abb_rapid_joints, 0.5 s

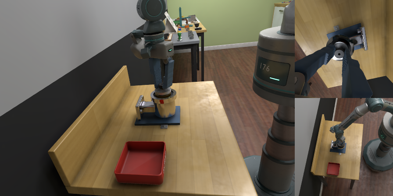R joints 1 46 93 0 40 148, 629 -15 133, 0 0 -100, 52 -86 0, 25. Torso joints 323. Base. Camera 798 567 389, -18 -88 -45, -96 26 -14
MoveAbsJ [1.4,46.3,93.0,-0.3,40.3,147.7], vmax, fine, tool0;
g_MoveTo 24.9;
Set_torso [323.4];
Set_base [0.0,0.0,0.0];

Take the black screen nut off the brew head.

MoveAbsJ [0.1,46.8,91.7,-0.3,41.3,79.8], vmax, fine, tool0;
g_MoveTo 0.0;
Set_base [0.0,-0.1,0.0];
